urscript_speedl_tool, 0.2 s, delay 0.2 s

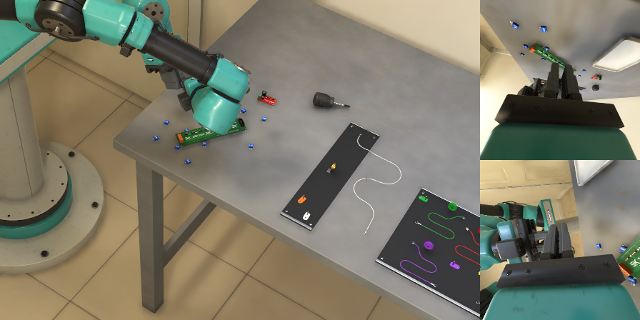R -25 1311 1362, -32 41 85, 34 89 -30, 4. L -63 1319 1376, 34 89 -29, 54 7 84, 8. Camera 1416, 5 75 65, 100 -7 0

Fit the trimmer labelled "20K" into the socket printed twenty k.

speedl(in_tool([0.003, -0.002, -0.006, 0.00, 0.00, 0.00]), a=5) # right
rq_move(254) # right
speedl(in_tool([0.005, 0.004, 0.000, 0.00, 0.00, 0.00]), a=5) # left
rq_move(202) # left
